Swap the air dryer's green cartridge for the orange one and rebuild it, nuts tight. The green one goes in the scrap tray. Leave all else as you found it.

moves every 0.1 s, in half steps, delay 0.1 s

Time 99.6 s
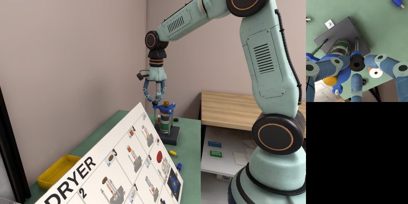C520 R506564437500600500499500600022t500481646i517509646m484509646e566473381

R500500500500620500500t500508497i489494495m511494495
R500500500500618500500t500498501i502501501m498501501
R500500500500618500500t500506497i492495496m508495496
R500500500500618500500t500496502i505503503m495503503
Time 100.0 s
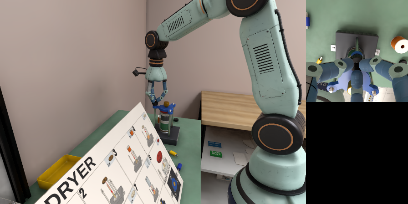C520 R506564437500600500570501572012t500485645i511507644m489506644e566473382

R500500500500618500500
R500500500502620499500m494504503
R500500500502620499500
R500502500501610502500m497501501
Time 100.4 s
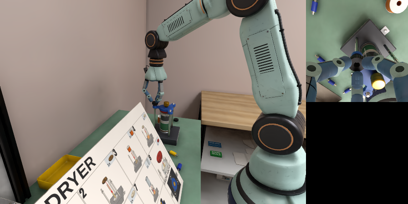C520 R506564437500600500598500479019t500482646i515509646m486509646e566473381

R500508500501570502500
R500510500500516500500
R500508500499454498500
R500508500499404498500
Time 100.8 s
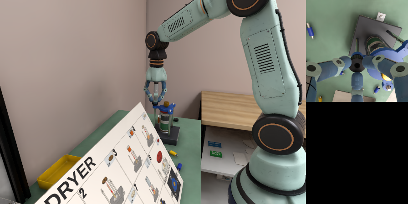C520 R506565437499600500593501464020t500482646i515509646m485508646e566473382

R500508500500382500500
R500508500500380500500m499502502
R500508500500380500500i501499501
R500506500500380500500t500501500
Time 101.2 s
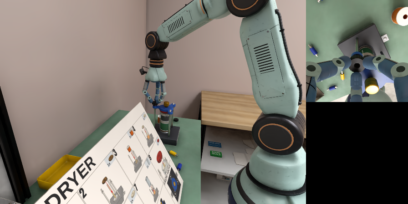C520 R506565437499600500592501538020t500482647i515510646m485508646e566473382

R500508500500380500500m499503502
R498508501500378500500m498503502
R498508501500378500500
R500508500500378500500i501499500m498504502
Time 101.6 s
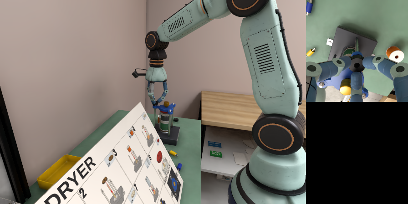C520 R506565437499600500517500599019t500482647i515509647m485508646e566473381

R500508500500378500500
R500508500499378498500i502499500
R498508501499378498500
R498508501499378498500
